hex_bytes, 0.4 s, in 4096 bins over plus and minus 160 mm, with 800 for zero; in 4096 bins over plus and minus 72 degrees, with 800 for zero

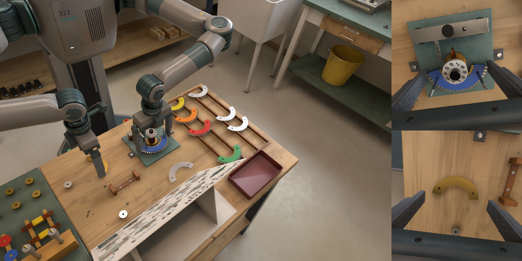R -288 767 502, 0 100 0, 65 0 -76, 128. L -91 790 616, 0 100 0, 75 0 66, 123. Base. Camera 821, 7 76 65, 100 -9 0

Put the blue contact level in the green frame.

8008008008008008000007FC807803800800800000800800800
